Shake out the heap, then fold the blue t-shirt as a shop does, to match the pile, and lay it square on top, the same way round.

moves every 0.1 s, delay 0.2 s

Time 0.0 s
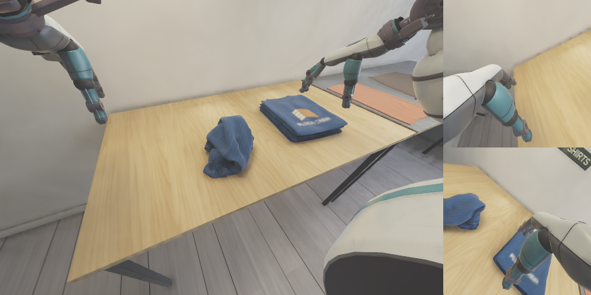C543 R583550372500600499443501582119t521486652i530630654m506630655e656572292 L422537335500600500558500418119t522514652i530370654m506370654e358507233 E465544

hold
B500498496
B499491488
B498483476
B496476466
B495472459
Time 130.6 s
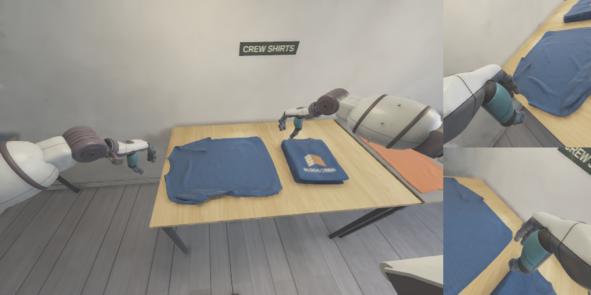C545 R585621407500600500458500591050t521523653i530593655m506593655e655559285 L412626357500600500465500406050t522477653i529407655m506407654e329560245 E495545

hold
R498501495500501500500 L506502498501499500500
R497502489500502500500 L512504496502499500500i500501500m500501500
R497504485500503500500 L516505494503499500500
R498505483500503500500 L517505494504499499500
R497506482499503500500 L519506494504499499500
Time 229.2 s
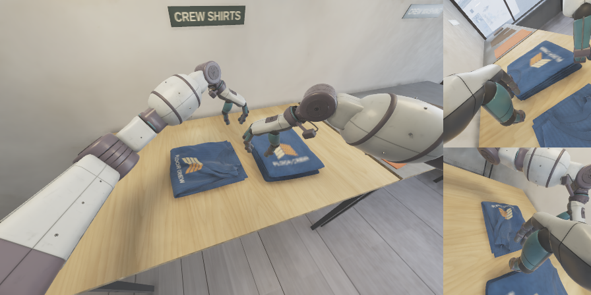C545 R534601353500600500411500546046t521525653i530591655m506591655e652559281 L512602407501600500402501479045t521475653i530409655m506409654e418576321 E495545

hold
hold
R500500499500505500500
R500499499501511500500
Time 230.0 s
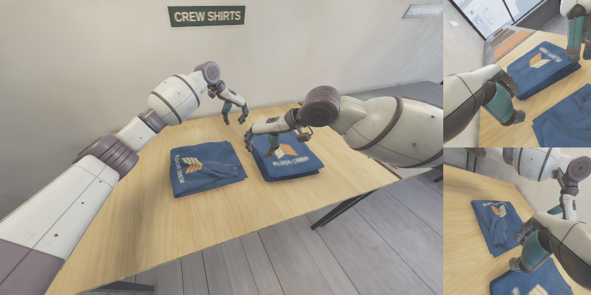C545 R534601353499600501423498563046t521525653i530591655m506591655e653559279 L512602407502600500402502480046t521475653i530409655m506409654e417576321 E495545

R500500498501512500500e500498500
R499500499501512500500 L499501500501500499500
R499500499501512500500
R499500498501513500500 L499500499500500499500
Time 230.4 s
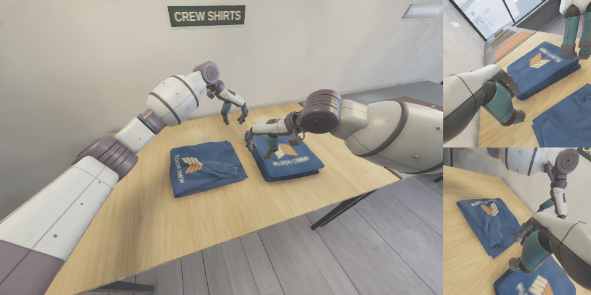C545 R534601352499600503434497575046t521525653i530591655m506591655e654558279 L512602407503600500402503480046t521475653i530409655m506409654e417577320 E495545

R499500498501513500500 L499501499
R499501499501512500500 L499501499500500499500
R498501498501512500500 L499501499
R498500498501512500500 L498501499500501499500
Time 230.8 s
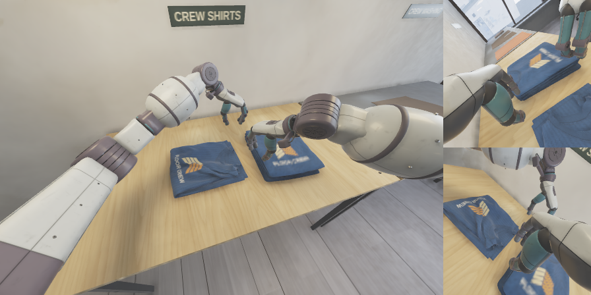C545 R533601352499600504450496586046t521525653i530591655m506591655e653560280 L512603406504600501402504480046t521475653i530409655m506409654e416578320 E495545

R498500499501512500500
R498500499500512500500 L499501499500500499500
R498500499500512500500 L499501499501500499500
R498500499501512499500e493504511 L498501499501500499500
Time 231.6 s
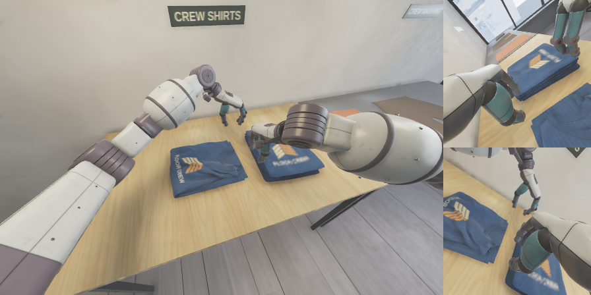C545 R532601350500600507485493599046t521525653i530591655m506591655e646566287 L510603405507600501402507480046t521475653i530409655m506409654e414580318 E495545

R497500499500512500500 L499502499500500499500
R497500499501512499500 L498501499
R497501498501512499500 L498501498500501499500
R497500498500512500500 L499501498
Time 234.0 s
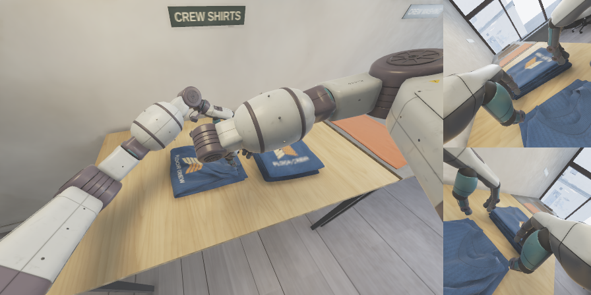C545 R516613354517598513578478559046t521525653i530591655m506591655e591528334 L504615398524597505405524482046t521475653i530409655m506409654e402595306 E495545

R491531502501507499500e465494509 L496525500500500499500
R495524500500504499500e476496506 L497521499
R498507500
R500499500 L501498500
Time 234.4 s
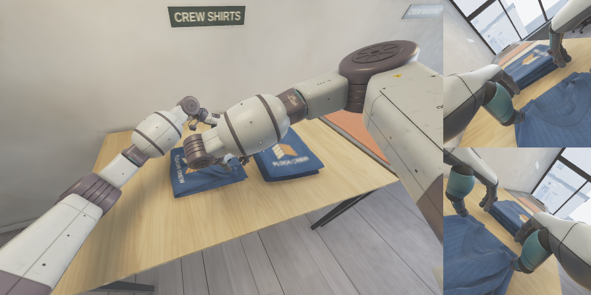C545 R513624354521597513583475550046t521525653i530591655m506591655e578527338 L503625397525597504405526481046t521475653i530409655m506409654e402600303 E495545

hold
hold
hold
hold
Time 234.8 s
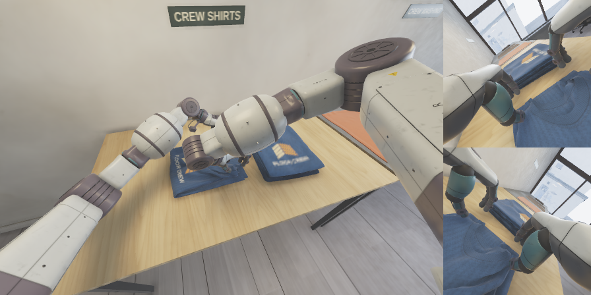C545 R513624354521597512583476550046t521525653i530591655m506591655e577526338 L503625397525597505405526482046t521475653i530409655m506409654e402600303 E495545

R499500500 L499500500
hold
L500500500
hold
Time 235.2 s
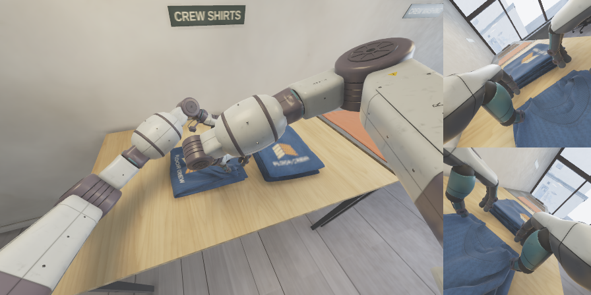C545 R512624354521597512583476550046t521525653i530591655m506591655e577527338 L502625397525597505405526482046t521475653i530409655m506409654e402600303 E495545

hold
R500502500e497497500 L500502500
R500503500e494492501 L500503500
R500505500e492491501 L500504500
R500506500e493493501 L500507500
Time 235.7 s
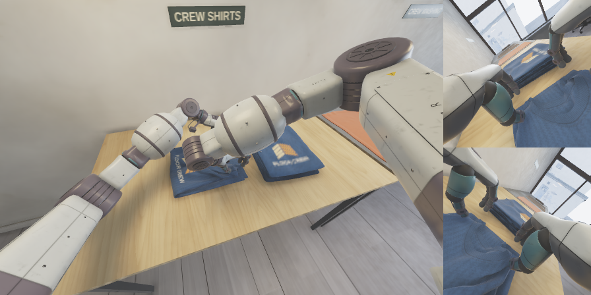C545 R512625354521597513583476550046t521525653i530591655m506591655e576525338 L502625398525597505405526482046t521475653i530409655m506409654e402600303 E495545

R500505502e495496500 L500504501
R500509500e497504501 L500510499
R500508500e498504501 L501507501
R501510499500501500500 L501511499
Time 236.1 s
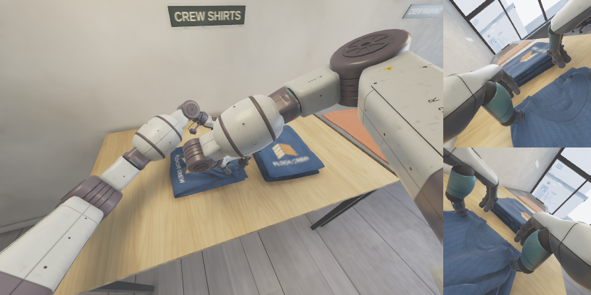C545 R512628355521597513583476550046t521525653i530591655m506591655e574524338 L502628398525597505405526482046t521475653i530409655m506409654e402601302 E495545

R500506502 L500505501
R500507501 L500507499
R500505500 L500505499
R501504499 L500503500
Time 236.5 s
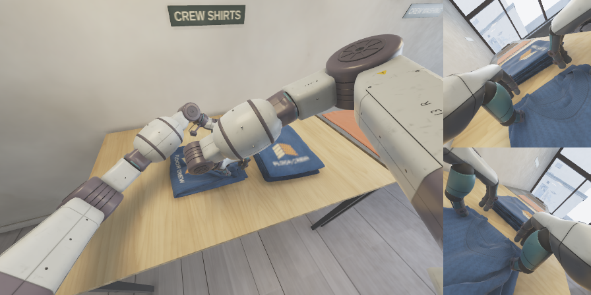C545 R513631355521597512584475549046t521525653i530591655m506591655e573526339 L503632397525597505405526482046t521475653i530409655m506409654e403602302 E495545

hold
R500501500
L500500500
hold
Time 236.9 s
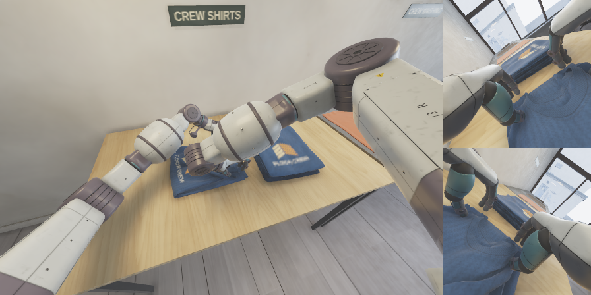C545 R513632355521597512584476549046t521525653i530591655m506591655e573527339 L503632397525597505405526482046t521475653i530409655m506409654e403602301 E495545

hold
hold
R501500500 L501500500
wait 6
L500501499
R500501499
L500501500
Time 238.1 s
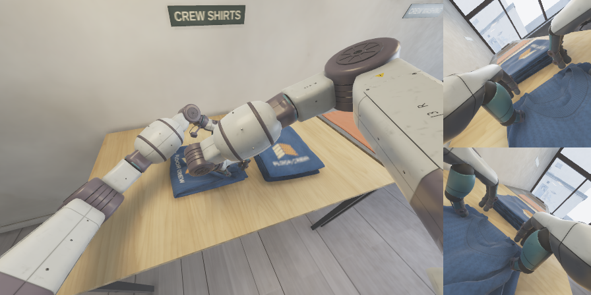C545 R513632355521597512584476549046t521525653i530591655m506591655e573527339 L503632397525597505405526482046t521475653i530409655m506409654e403603301 E495545

hold
hold
R500501500 L500501500
hold
R501501500 L501501500
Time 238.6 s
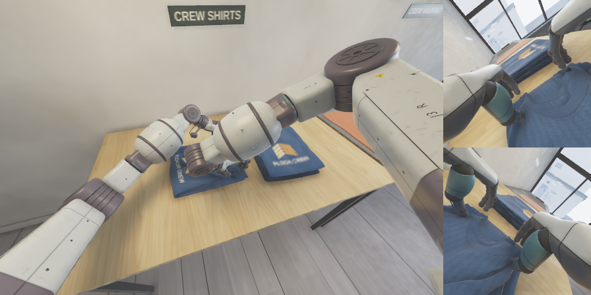C545 R513632354521597512584476549046t521525653i530591655m506591655e573527339 L503633397525597505405526482046t521475653i530409655m506409654e403603301 E495545

R502500500t501499500 L501501501
R503501499 L501501502
R503501499 L501501503
R504500499 L502501503
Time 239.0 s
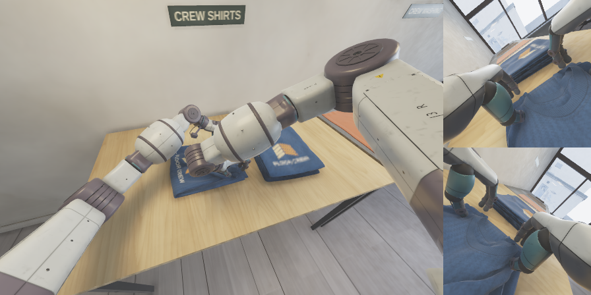C545 R514633354521597512584476549046t522525653i530591655m506591655e574527339 L503633398525597505405526482046t521475653i530409655m506409654e404603301 E495545

R505500499 L502501504
R506501499t499500500 L502500505
R507501498 L502500505
R507501498 L502501504
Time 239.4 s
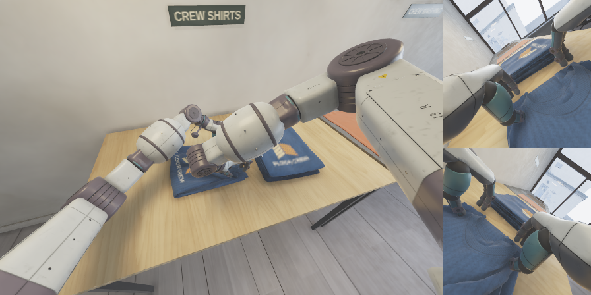C545 R515633354521597512584476549047t522524653i530591655m506591655e576527338 L504633399525597505405526482046t521475653i530409655m506409654e405602303 E495545

R506501498500499500500t499501500 L502502504t500501500
R505500498 L502501504
R505500499 L502500503
R504501499 L502501503501501500500
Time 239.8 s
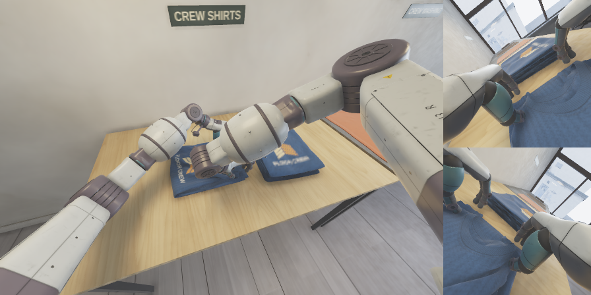C545 R518633353521597513583476550046t522524653i530591655m506591655e578527338 L505634401525597505405526482046t521475653i530409655m506409654e407602304 E495545

R503501499 L502501503
L501500502500500500500
Lt500499500
L500501500
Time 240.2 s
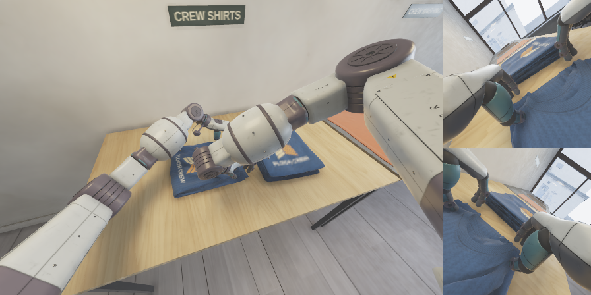C545 R520633352521597513583476550046t521525653i530591655m506591655e580527337 L506634402525597505405526482047t522476653i530409655m506409654e408601305 E495545

hold
Lt499499500
R501501500499502502500t500499500i500501500m500501500 L500501501500499501500i500499500m500499500
R503502500497506505500 L501502501499497504500
R504502500496507507500 L502503501499497507500t499500500
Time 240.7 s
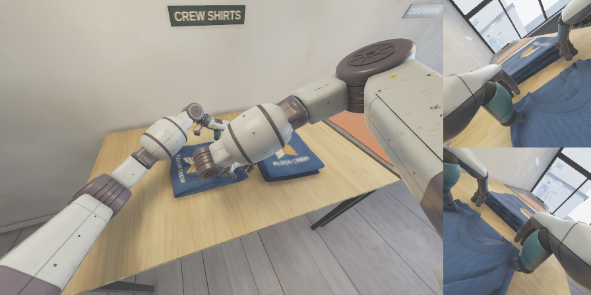C545 R520633352519598511585478548047t521525653i530592655m506591655e580527337 L506634402524597505405524481047t522475653i530409655m506409654e408601305 E495545

R503502501496504508500t500499500m500501500 L503503501498498508500t499501500
R503502502496501507500t500499500i500501500m500501500 L503503501498499508500t499502500i500499500m500499500
R503502502496500507500m500501500 L503502501498500508500
R502502502496500508500t500498500i500502500m500502500e519497493 L503502501498501507500t499502500m500499500
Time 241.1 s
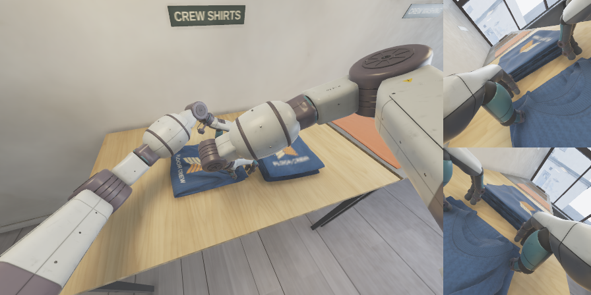C545 R521635352509600504589490544049t521524653i530592655m506593655e588529335 L506635403512599503403512478048t521476653i530408655m506408654e409598308 E495545

R502502502497500508500i500501500m500501500 L503503501499500507500t499502500
R502502502497499507500i500501500m500502500 L502503500499500508500t499503500i500499500m500499500
R503502501496500507500i500501500m500501500 L502503500498500508500
R503502501496500508500t500498500 L502503501498500508500t500503500m500499500
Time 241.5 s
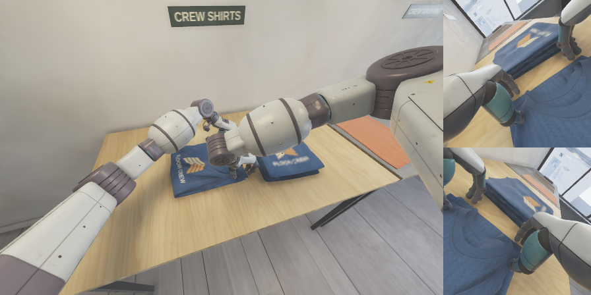C545 R521636353498600499589503545052t521522653i530594655m505594655e596529332 L507637403500600500402500478050t521477653i530407655m506407655e413594311 E495545

R502503501497500508500i500501500 L503503501498500508500
R501502501498500506500 L502502501499500506500
hold
R500500500 Li499498500
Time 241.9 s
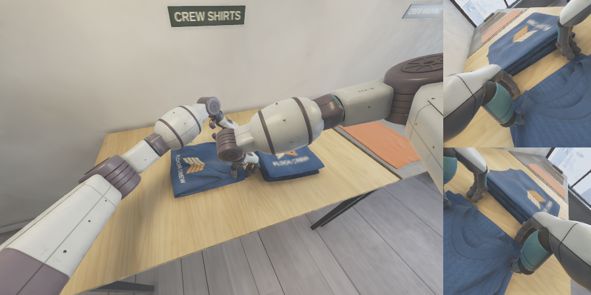C544 R521637353488599494589513545054t521521653i530595655m505595655e603531329 L507637403490599498403490478053t521479653i530407655m505406655e417590315 E495545

hold
hold
R501501500t501501500
R500503500499500500500 L499502500
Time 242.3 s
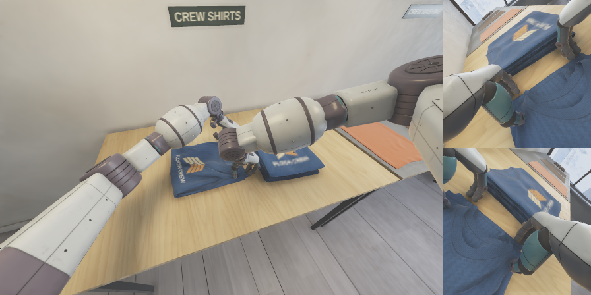C545 R522637353488599494589513545054t521521653i530595655m505595655e604531329 L507637403490600498403490478053t521479653i530406654m505406655e417590315 E495545

R500504499 L499503500500500501500t500500501
R499503499
Lt501499500
R500503500
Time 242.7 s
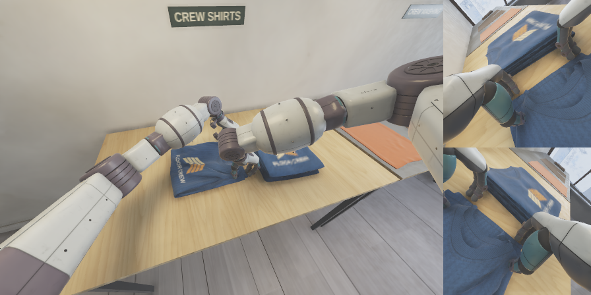C544 R522637353488599494589513544053t522521653i530595654m505595655e604531329 L507637403490599498403490478053t521479654i530406654m505406655e417590315 E495545

Rm500499500 Lt500497499i500500501m500501500
R499503500t500505500i500497500m500498500 L498503500t500494499i500503500m500502500
R498503499499500501500t500511499i500493499m500496499 L497503500t500489498i500506499m500503499
R498502499t501518497i499488498m500494498 L497503500499500501500t501484498i500510498m500505499
R498502499499500502500t501522496i499485498m501491498 Lt501486498i500510499m500505499
